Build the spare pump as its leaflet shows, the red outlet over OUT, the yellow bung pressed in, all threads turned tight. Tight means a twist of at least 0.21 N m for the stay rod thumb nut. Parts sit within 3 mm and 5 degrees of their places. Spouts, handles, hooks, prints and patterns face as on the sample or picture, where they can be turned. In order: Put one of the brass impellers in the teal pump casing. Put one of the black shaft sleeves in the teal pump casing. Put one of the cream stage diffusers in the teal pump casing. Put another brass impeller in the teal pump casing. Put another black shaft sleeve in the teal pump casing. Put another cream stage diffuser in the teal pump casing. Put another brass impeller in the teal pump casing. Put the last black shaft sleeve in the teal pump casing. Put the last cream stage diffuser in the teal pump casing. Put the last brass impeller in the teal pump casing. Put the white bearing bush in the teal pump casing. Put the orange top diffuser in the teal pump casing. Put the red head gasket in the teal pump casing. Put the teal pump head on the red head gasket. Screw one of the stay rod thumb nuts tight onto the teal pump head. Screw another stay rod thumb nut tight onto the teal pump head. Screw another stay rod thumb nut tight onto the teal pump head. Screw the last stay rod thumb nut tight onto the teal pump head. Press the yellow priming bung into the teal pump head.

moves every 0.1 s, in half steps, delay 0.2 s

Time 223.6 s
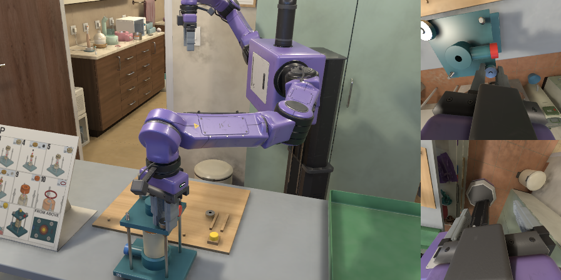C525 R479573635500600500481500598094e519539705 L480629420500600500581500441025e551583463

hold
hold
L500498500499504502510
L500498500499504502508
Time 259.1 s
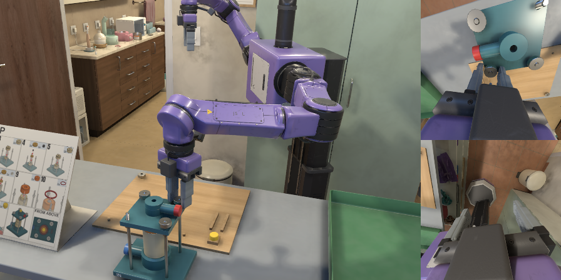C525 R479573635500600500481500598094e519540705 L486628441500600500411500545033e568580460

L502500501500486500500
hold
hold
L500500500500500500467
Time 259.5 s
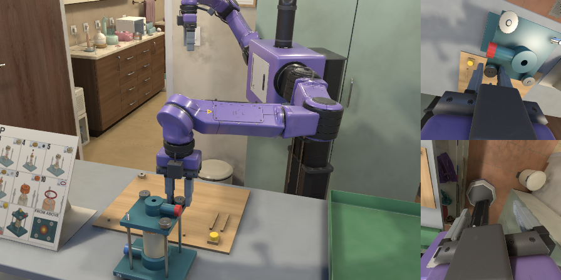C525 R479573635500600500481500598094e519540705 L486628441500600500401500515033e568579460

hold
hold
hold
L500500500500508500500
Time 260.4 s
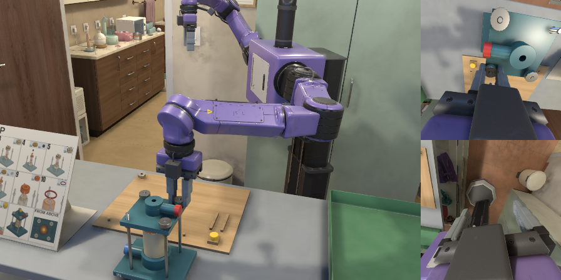C525 R479573635500600500481500598094e519540705 L486628441500600500412500547025e568579460

L500500500500632500500
L500500500500632500500
L500500500500632500500
L499500502498634499500
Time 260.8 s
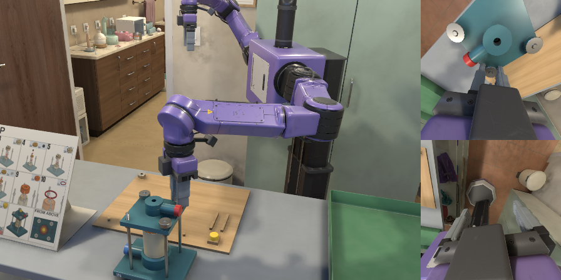C525 R479573635500600500481500598094e519540705 L486628441500600500472500596025e568579460

L499500502498634499500e498506499
L499500502500632500500
L499500502499632502500
L499500502499632502500
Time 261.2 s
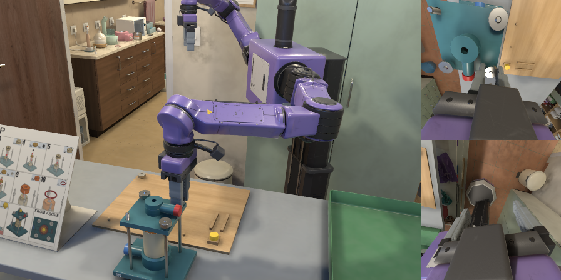C525 R479573634500600500481500598094e519541705 L486628441500600500551500586025e568580460

L499500502499634502500
L499500502499632502500
L499500502499628502500
L500500503499610502500
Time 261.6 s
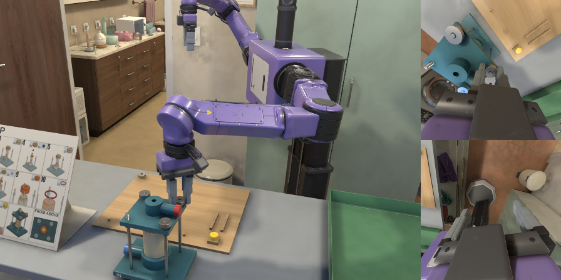C525 R479573635500600500481500598094e519541705 L486628441500600500598500522025e567580460

L500500503499590502500
L500500503499568502500
L500500503500554500500
Re499500502 L500500503500540500500e500508500
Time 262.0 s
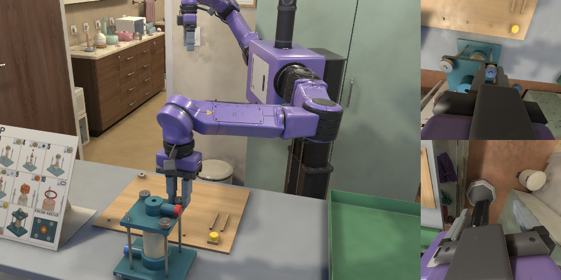C525 R479573634500600500481499598094e519541705 L486628441500600500591500458025e568580460

L500500503500528500500
L500500503500516500500
hold
hold
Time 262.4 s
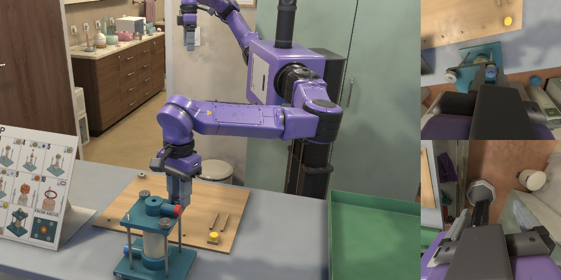C525 R479573634500600501481499598094e519541705 L486628441500600500579500438025e567581460

hold
L502500501500510500500
L502500501500520500500
L502500501500526500500
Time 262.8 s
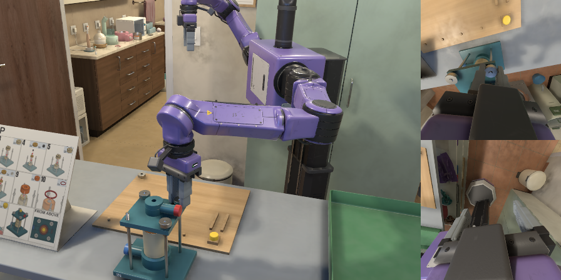C525 R479573634500600500481500598094e519541705 L486628441500600500576500436025e567581460

L502500501500526500500
L502500501500520500500
hold
hold
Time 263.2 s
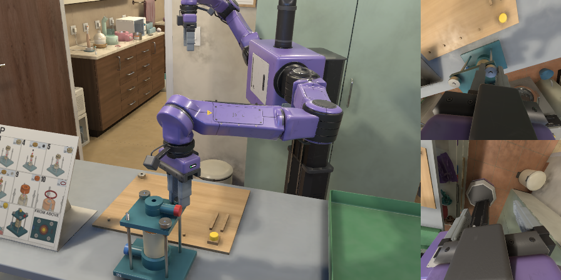C525 R479573635500600500481500598094e519541705 L486628441500600500567500425025e568581460

hold
L500500500500502500510
L500500500500502500508
hold
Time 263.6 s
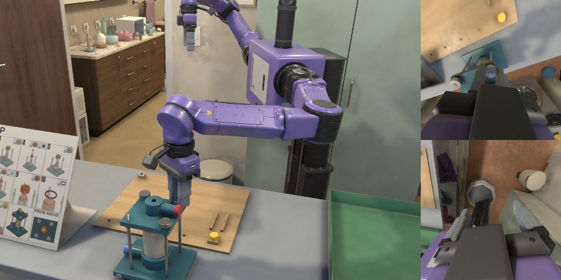C525 R479573635500600500481500598094e519541705 L486628441500600500566500424035e568581460

hold
L499494502
L499468502
L499440504500496500500
L494428523500480500500
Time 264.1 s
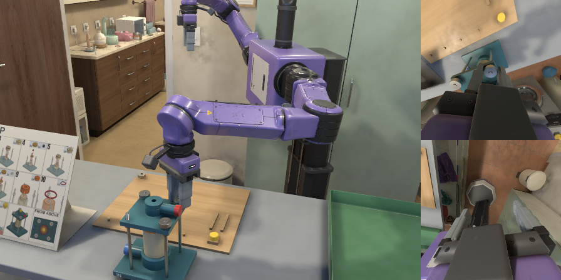C525 R479573635500600500481500598094e519541705 L486628441500600500565500424033e567581460

L487436545500462500500
L478462568500438500500
L472488583500422500500
L469506594500412500500
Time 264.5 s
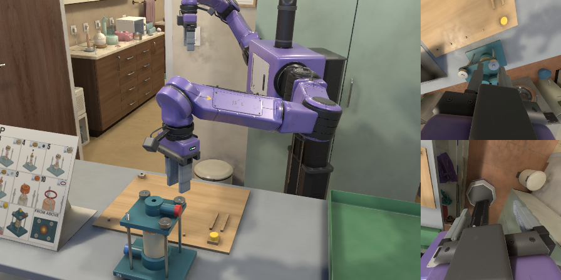C525 R479573635500600500481500598094e519541705 L484617446500600500576500434033e565579460

L470516597500410500500e473500503
L469526594502408501500e470506503
L471536592502408501500
L471546588502408501500
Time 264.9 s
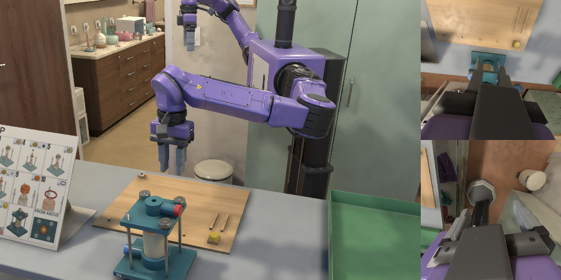C525 R479573635500600500481500598094e519541705 L479617462500600499598500481033e561578461

L473552586503410500500
L474554585503410500500
L474554585502408501500
L472554583500408500500
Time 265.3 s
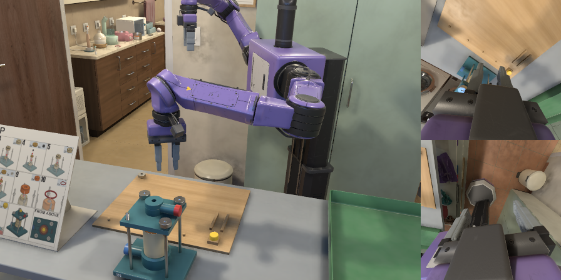C525 R479573635500600500481500598094e519540705 L474626478500600500593500536033e555579462

L471554585500408500500e452508515
L472556583502408501500
L474558580502410501500
L478564568502410501500
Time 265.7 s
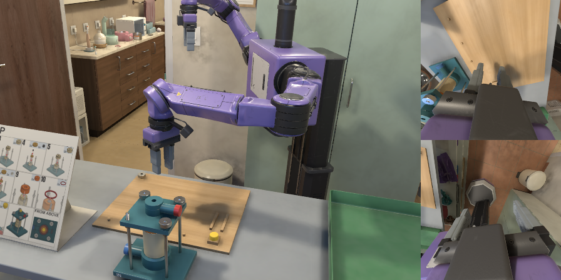C525 R479573635500600500481500598094e519540705 L469635493500600500559500581033e546579465

L483570554500410500500
L491574533500418500500e473518513
L497570515502430501500e486524509
L500550503500454503500
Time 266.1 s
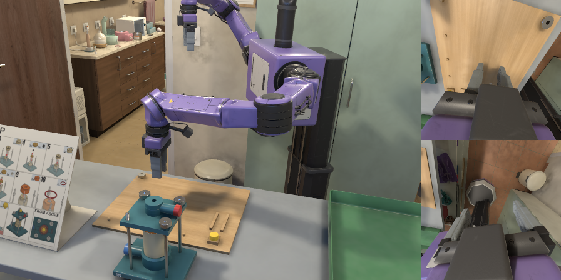C525 R479573635500600500481500598094e519541705 L465647505501600500508500600033e538581468

hold
hold
hold
hold
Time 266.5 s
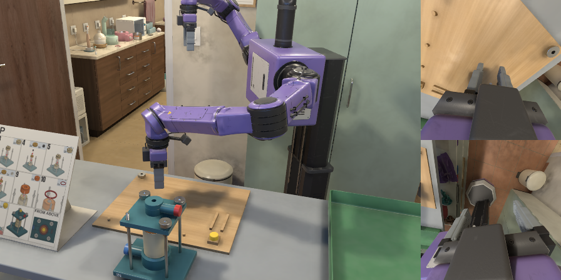C525 R479573634500600500481499598094e519540706 L465655506500600500481500598033e538583468

hold
B500500499
L500500500 B500500497
B500500495
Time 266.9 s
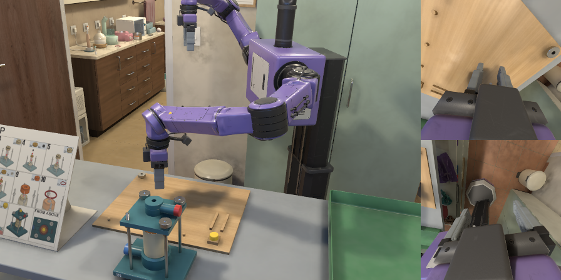C525 R479573635500600500481500598094e519540706 L465655506499600500482500598033e538583468

B500500493
B500500491
B500500490
B500500489
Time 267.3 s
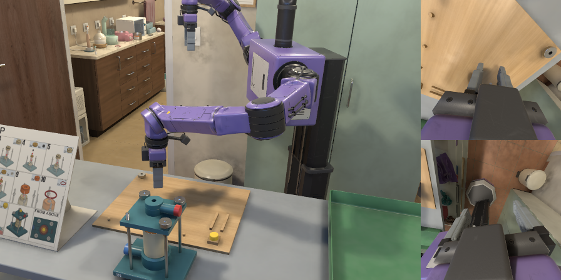C525 R480573637500600500483500599094e521540707 L463655508499600500483500599033e536583469

B500500487
B500500485
B500500484
B500500484
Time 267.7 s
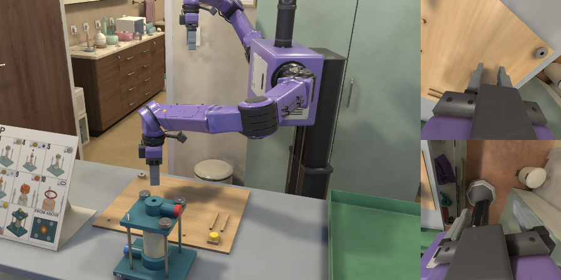C525 R482573640500600500487500599094e525540709 L460655512499600500487500599033e531583471

B500500483
B500500483
B500500483
B500500483
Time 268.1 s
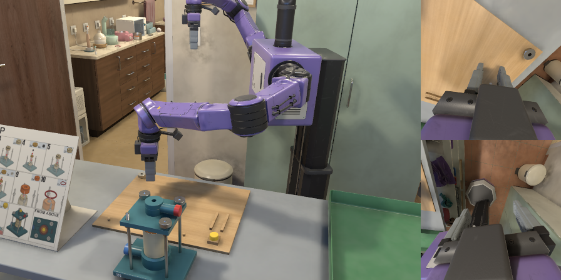C525 R484573645500600500492500600094e531540711 L455655518499600500492500600033e525583473

B500500482
B500500483
B500500484
B500500485
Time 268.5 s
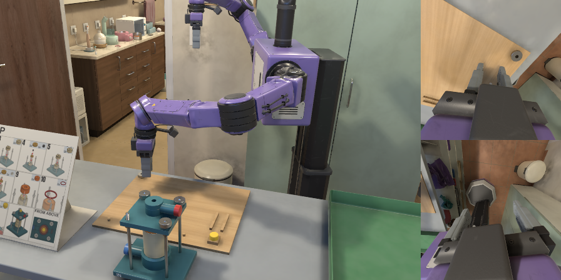C525 R487573650500600500497500600094e537540714 L452655525499600500497500600033e518583476

B500500485
B500500487
B500500488
B500500490
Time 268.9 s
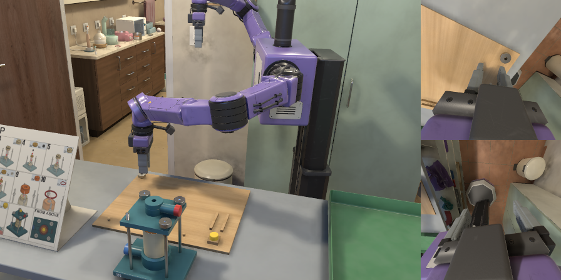C525 R489573654500600500501500600094e542540715 L449655531499600500502500600033e513583479

B500500491
B500500493
B500500495
hold
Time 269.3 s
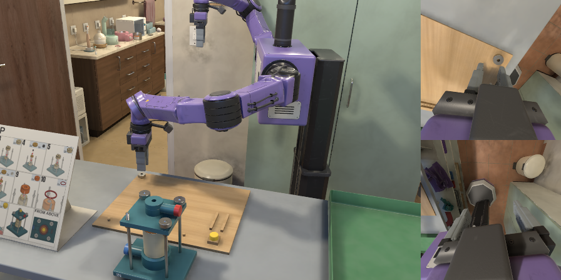C525 R491573656500600500504500600094e545540716 L447655534499600500505500600033e510583481

hold
hold
hold
hold
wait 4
